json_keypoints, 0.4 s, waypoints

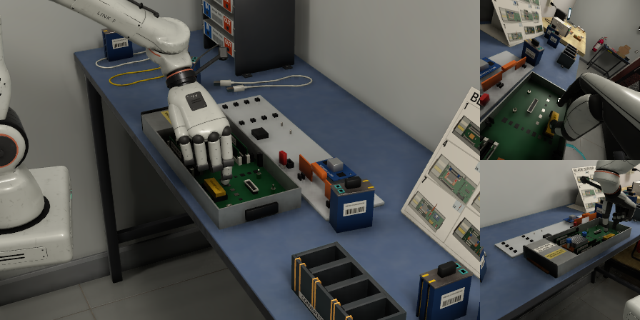R 506 -48 950, 11 0 -99, 21 -98 3, 22, tips 21 37 176, 21 100 178, 9 61 104, -14 57 94, -31 56 84. Base. Camera 286 -1494 1805, 16 86 -49, 98 -19 -2
{"arm": {"points": [492.8, -47.3, 1069.1, 501.1, -27.2, 949.2, 510.1, -68.3, 950.3], "thumb": [21.3, 37.2, 176.2], "index": [21.4, 99.9, 178.0], "middle": [8.9, 61.4, 104.4], "ring": [-13.9, 57.0, 93.9], "little": [-30.7, 56.1, 83.6]}, "base": [0.0, 0.0, 0.000]}

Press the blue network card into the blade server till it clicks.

{"arm": {"points": [640.6, -28.9, 1092.6, 641.5, -8.1, 972.3, 652.0, -52.2, 973.3], "thumb": [21.3, 33.7, 176.2], "index": [20.9, 98.9, 177.9], "middle": [8.8, 61.7, 104.9], "ring": [-13.9, 56.9, 93.4], "little": [-30.4, 55.0, 85.1]}}
